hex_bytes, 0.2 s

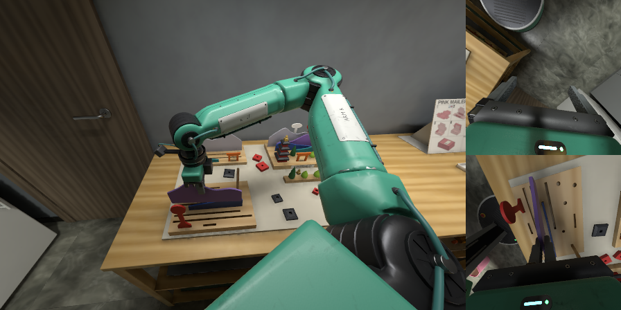R -98 394 315, 4 100 0, -1 0 100, 6. L -513 310 20, 0 100 0, -82 0 -57, 110. Base. Head -34 39. Camera 565, 0 63 78, 100 0 0

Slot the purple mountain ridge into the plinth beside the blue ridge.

81B7B89727EC7F3742FED801805801800800800000800800800800800
